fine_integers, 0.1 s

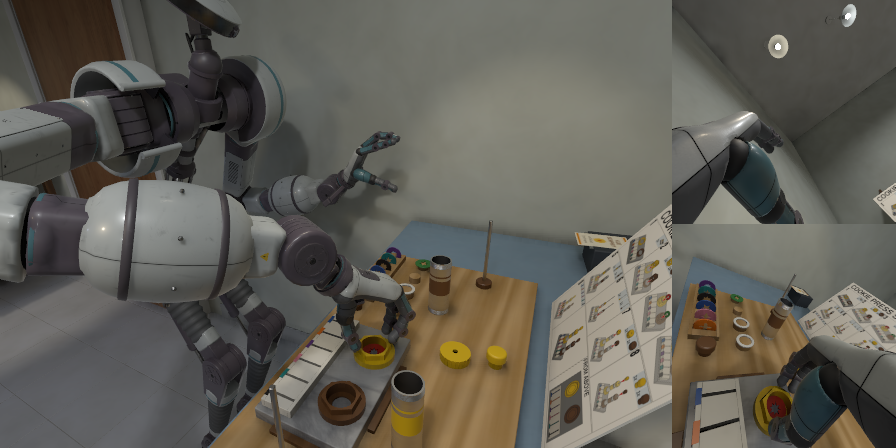R 645 -194 82, 0 4 -100, 64 77 3, 48, tips 21 23 153, 34 92 155, 9 92 155. L 477 313 249, 100 -1 -2, -2 9 -100, 119, tips 21 14 152, 30 -130 154, 6 -130 154. Base. Camera 876 -690 543, -47 79 -40, 87 49 -5
64473,-19408,8163,-10546,-29405,-624,4812,2110,2324,15334,3369,9163,15502,928,9189,15495,47704,31303,24891,-11527,12669,-11430,11900,2138,1357,15192,2994,-12967,15357,577,-13019,15446,0,0,0

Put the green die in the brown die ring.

64472,-19408,8162,-10546,-29405,-625,5068,2123,2154,15333,3368,9394,15500,924,9286,15490,47704,31303,24893,-11526,12669,-11430,11900,2137,1350,15194,2994,-12957,15361,577,-13008,15449,2,-2,0
